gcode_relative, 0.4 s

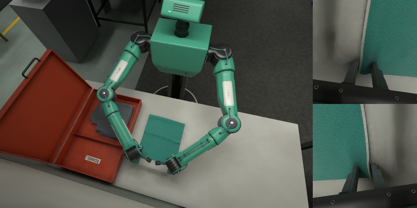R 688 -113 815, -12 0 -99, 99 1 -12, 28. L 690 119 815, -12 1 -99, -99 0 12, 28. Base. Camera 820 89 1944, -42 -15 -89, -26 96 -4

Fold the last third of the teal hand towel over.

T1 G91 G1 X-0.8 Y0.0 Z-0.1 A-0.3 B0.0 C-0.1 S14.5
T2 G91 G1 X-0.6 Y0.4 Z-0.2 A0.0 B-0.2 C0.2 S13.9
